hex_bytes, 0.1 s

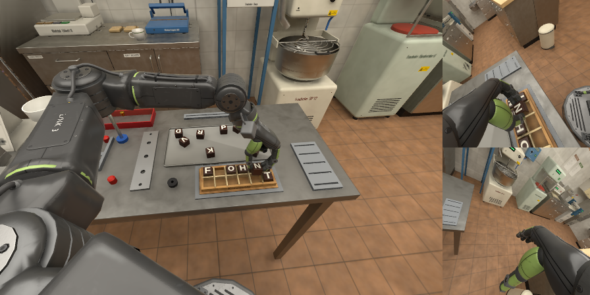R 533 134 67, 0 100 0, 45 0 89, 96, tips 15 -12 123, 21 106 124, 4 106 125, -13 107 122, -28 104 102. L 101 407 317, -12 98 -15, -98 -14 -12, 24, tips 15 -27 124, 24 -66 125, 6 -66 125, -10 -42 58, -21 -41 52. Base. Head 27 47. Camera 481, 0 73 69, 100 0 0

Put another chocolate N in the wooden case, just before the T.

8008008008008008000008008008008008008008008008008008008008008008008017F7822800800800E68800800800800800800800800800800800800800800800800800800800800
